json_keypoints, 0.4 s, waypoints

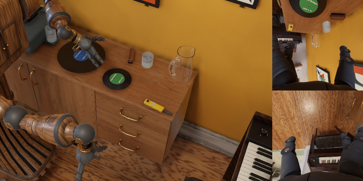R 699 -237 302, 0 0 -100, 0 100 0, 126, tips 0 -76 145, 23 103 129, 0 74 147, -23 103 129. L 376 446 233, 67 46 -59, -46 87 16, 126, tips 0 76 145, 23 -102 129, 0 -74 147, -23 -102 129. Camera 1124 -813 1609, -25 60 -76, 90 43 5
{"right": {"points": [698.8, -236.9, 422.4, 698.8, -310.0, 302.5, 698.7, -163.9, 302.4], "thumb": [0.0, -75.5, 145.0], "index": [23.0, 102.9, 128.8], "middle": [0.0, 73.6, 146.7], "ring": [-23.0, 102.9, 128.8]}, "left": {"points": [296.1, 391.5, 303.3, 342.8, 510.2, 244.4, 409.9, 382.5, 221.4], "thumb": [0.0, 75.5, 145.0], "index": [23.0, -102.2, 129.2], "middle": [0.0, -74.1, 146.5], "ring": [-23.0, -102.2, 129.2]}}

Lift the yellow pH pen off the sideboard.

{"right": {"points": [698.2, -227.3, 427.1, 698.8, -279.5, 301.7, 704.8, -153.0, 313.6], "thumb": [0.0, -63.5, 145.0], "index": [23.0, 102.5, 128.6], "middle": [0.0, 61.6, 146.8], "ring": [-23.0, 102.5, 128.6]}, "left": {"points": [314.9, 394.3, 294.4, 371.8, 501.2, 233.2, 423.3, 387.0, 213.0], "thumb": [0.0, 63.5, 145.0], "index": [23.0, -102.3, 129.1], "middle": [0.0, -60.6, 146.8], "ring": [-23.0, -102.3, 129.1]}}
